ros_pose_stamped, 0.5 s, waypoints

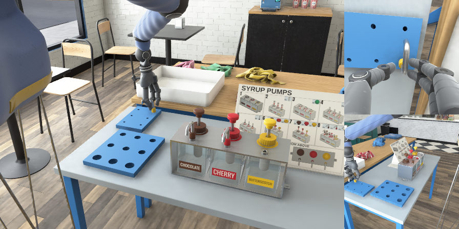R 917 -179 67, 4 -11 -99, 99 -13 5, 28, tips 0 -25 177, 15 25 178, -15 25 178. Base. Camera -485 -648 727, 87 23 -44, 24 -97 -2
pose: {position: {x: 0.9172, y: -0.1785, z: 0.0671}, orientation: {x: 0.751, y: 0.658, z: -0.023, w: 0.053}}
gripper: {position: 0.0276}
thumb: {thumb_x: 0.0000, thumb_y: -0.0250, thumb_z: 0.1768}
index: {index_x: 0.0152, index_y: 0.0251, index_z: 0.1781}
middle: {middle_x: -0.0152, middle_y: 0.0250, middle_z: 0.1782}
base: {forward: 0.0000, left: 0.0000, turn_left: 0.000}

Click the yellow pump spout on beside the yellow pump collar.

pose: {position: {x: 0.9172, y: -0.1801, z: 0.0421}, orientation: {x: 0.748, y: 0.661, z: -0.021, w: 0.058}}
gripper: {position: 0.0096}
thumb: {thumb_x: 0.0000, thumb_y: -0.0150, thumb_z: 0.1768}
index: {index_x: 0.0152, index_y: 0.0164, index_z: 0.1782}
middle: {middle_x: -0.0152, middle_y: 0.0152, middle_z: 0.1783}
